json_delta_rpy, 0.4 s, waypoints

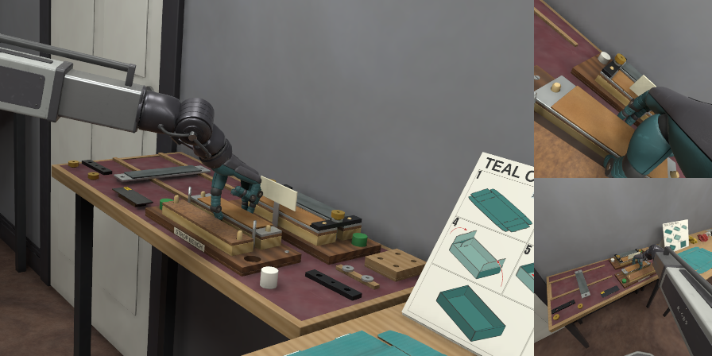R 723 -114 52, 3 1 -100, 96 28 3, 54, tips 14 12 122, 24 81 123, 6 81 123, -8 29 65, -17 31 57. Base. Camera 232 -1396 527, 38 88 -28, 92 -37 9

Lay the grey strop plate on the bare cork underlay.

{"arm": {"position": {"x": -2.0, "y": 8.5, "z": 29.2}, "rotation": {"roll": 0.0, "pitch": 0.0, "yaw": -2.0}, "grip": 0.61, "thumb": {"thumb_x": 0.9, "thumb_y": 0.0, "thumb_z": 0.1}, "index": {"index_x": 0.0, "index_y": 2.8, "index_z": 0.0}, "middle": {"middle_x": 0.0, "middle_y": 2.0, "middle_z": 0.0}, "ring": {"ring_x": 0.1, "ring_y": 0.0, "ring_z": 6.7}, "little": {"little_x": -0.2, "little_y": -1.0, "little_z": 7.3}}, "base": {"forward": -0.1, "left": 0.2, "turn_left": 0.0}}
